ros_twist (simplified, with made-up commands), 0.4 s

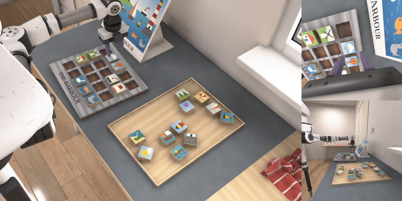R 739 268 78, 0 0 -100, 97 -23 0, 48. Base. Camera 100 -552 982, 47 44 -76, 71 -71 3

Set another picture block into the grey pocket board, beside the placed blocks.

twist: {linear: {x: 0.049, y: -0.258, z: 0.012}, angular: {x: -0.01, y: 0.01, z: 0.07}}
gripper: {position: 0.055}
cmd_vel: {linear: {x: 0.000, y: 0.000}, angular: {z: 0.000}}
